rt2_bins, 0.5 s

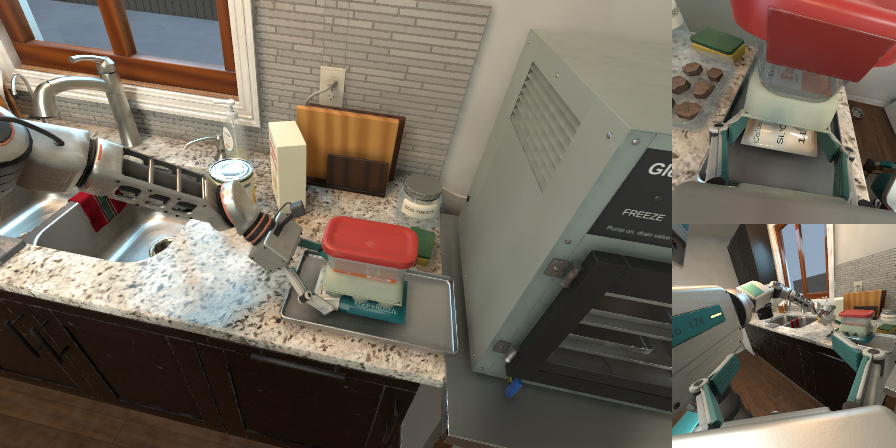R 359 -118 295, -12 99 -7, 99 12 1, 144. L 656 468 25, 56 -55 -62, -70 -71 0, 112. Camera 365 87 601, 46 61 -65, 83 -55 7

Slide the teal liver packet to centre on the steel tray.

0 128 128 128 128 128 128 0 137 120 127 128 128 128 64
